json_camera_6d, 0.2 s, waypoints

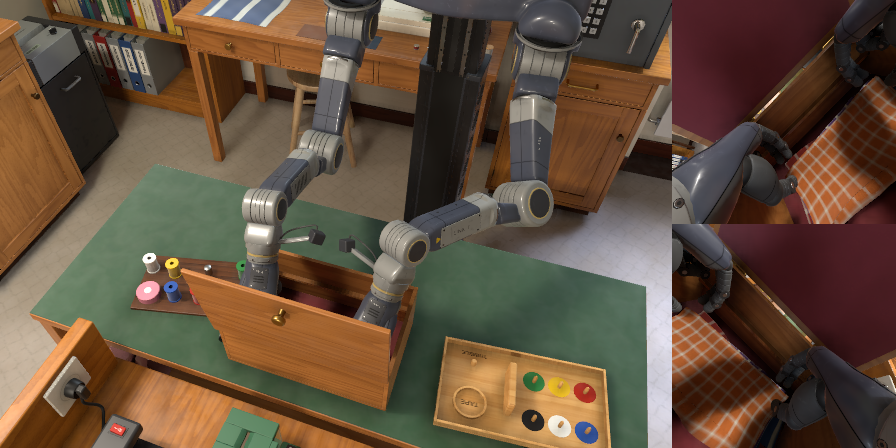R -130 192 1115, 2 67 74, -14 74 -66, 24, tips 15 27 124, 24 67 125, 6 67 126, -10 41 66, -21 39 59. L 51 238 1072, 2 67 75, 52 -64 56, 25, tips 15 -27 124, 23 -67 126, 6 -66 126, -10 -40 66, -21 -39 59. Base. Camera 1040, -2 -67 -75
{"right": {"position": [-0.130, 0.192, 1.115], "rotation": [0.990, 0.096, -0.108, -0.143, 0.738, -0.660], "gripper": 0.024, "thumb": [0.015, 0.027, 0.124], "index": [0.024, 0.067, 0.125], "middle": [0.006, 0.067, 0.126], "ring": [-0.010, 0.041, 0.066], "little": [-0.021, 0.039, 0.059]}, "left": {"position": [0.051, 0.238, 1.072], "rotation": [-0.855, -0.378, 0.355, 0.518, -0.644, 0.563], "gripper": 0.025, "thumb": [0.015, -0.027, 0.124], "index": [0.023, -0.067, 0.126], "middle": [0.006, -0.066, 0.126], "ring": [-0.010, -0.040, 0.066], "little": [-0.021, -0.039, 0.059]}, "base": [0.000, 0.000, 0.000]}

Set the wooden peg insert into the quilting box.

{"right": {"position": [-0.130, 0.172, 1.093], "rotation": [0.991, 0.085, -0.106, -0.134, 0.741, -0.658], "gripper": 0.024, "thumb": [0.015, 0.027, 0.124], "index": [0.024, 0.066, 0.125], "middle": [0.006, 0.067, 0.125], "ring": [-0.010, 0.041, 0.066], "little": [-0.021, 0.039, 0.059]}, "left": {"position": [0.051, 0.218, 1.050], "rotation": [-0.859, -0.373, 0.351, 0.511, -0.647, 0.565], "gripper": 0.024, "thumb": [0.015, -0.027, 0.124], "index": [0.024, -0.067, 0.125], "middle": [0.007, -0.067, 0.125], "ring": [-0.010, -0.040, 0.065], "little": [-0.021, -0.039, 0.059]}, "base": [0.000, 0.000, 0.000]}
